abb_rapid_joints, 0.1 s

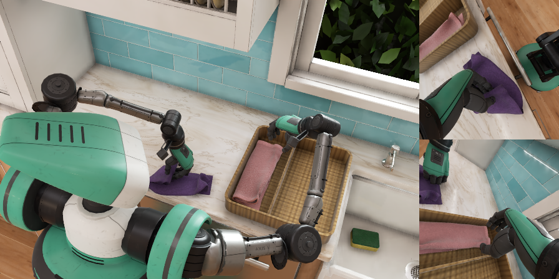R joints 63 53 -27 81 96 -87 -43, 563 -300 1064, 9 15 -99, 48 86 17, 44, tips 15 17 124, 21 77 125, 4 76 126, -12 77 121, -27 78 109. L joints 114 23 -108 106 104 -68 -2, 389 5 952, -9 49 -87, -14 86 49, 9, tips 15 -36 124, 21 -59 127, 3 -60 125, -14 -62 123, -31 -63 111. Torso joints 253. Base. Camera -384 -431 2030, 65 25 -72, 39 -92 2
T_ROB_R: MoveAbsJ [63.3,52.5,-26.5,80.6,95.8,-86.6,-43.2], vmax, fine, tool0;
T_ROB_R: g_MoveTo 44.4;
T_ROB_R: Set_thumb [15.0,17.3,124.3];
T_ROB_R: Set_index [20.7,76.8,125.2];
T_ROB_R: Set_middle [4.2,76.5,125.7];
T_ROB_R: Set_ring [-12.4,76.8,121.3];
T_ROB_R: Set_little [-27.4,78.5,109.4];
T_ROB_L: MoveAbsJ [114.2,23.2,-107.7,105.7,103.6,-68.3,-2.3], vmax, fine, tool0;
T_ROB_L: g_MoveTo 8.7;
T_ROB_L: Set_thumb [15.3,-35.6,123.6];
T_ROB_L: Set_index [20.9,-59.1,127.0];
T_ROB_L: Set_middle [3.2,-59.6,125.3];
T_ROB_L: Set_ring [-13.8,-62.4,123.1];
T_ROB_L: Set_little [-30.7,-62.9,111.1];
Set_torso [252.7];
Set_base [0.0,0.0,0.0];

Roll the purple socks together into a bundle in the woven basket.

T_ROB_R: MoveAbsJ [63.3,52.5,-26.5,80.5,95.8,-86.6,-43.2], vmax, fine, tool0;
T_ROB_R: Set_thumb [14.9,16.9,124.2];
T_ROB_R: Set_index [21.0,77.4,125.1];
T_ROB_R: Set_middle [4.5,76.9,125.3];
T_ROB_R: Set_ring [-12.4,76.9,121.3];
T_ROB_R: Set_little [-27.3,78.7,109.3];
T_ROB_L: MoveAbsJ [114.0,22.6,-107.5,104.8,103.9,-68.5,-2.3], vmax, fine, tool0;
T_ROB_L: g_MoveTo 45.8;
T_ROB_L: Set_thumb [15.1,-15.2,124.1];
T_ROB_L: Set_index [21.0,-77.6,124.9];
T_ROB_L: Set_middle [4.6,-76.7,124.9];
T_ROB_L: Set_ring [-13.1,-75.1,122.2];
T_ROB_L: Set_little [-28.5,-75.6,109.8];
